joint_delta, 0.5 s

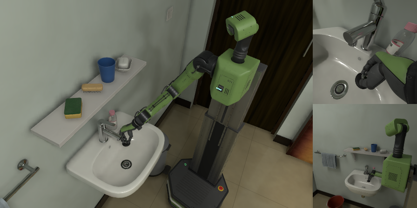R joints -3 29 91 -62 79, 471 -400 917, 25 16 -96, 42 -90 -4, 15, tips 15 29 124, 21 59 125, 4 59 126, -12 53 122. Torso joints 895. Camera 1180 315 2164, -60 -43 -67, -62 78 7

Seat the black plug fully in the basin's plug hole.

R576420309737281485t501512497i499493498m500495498r500500500
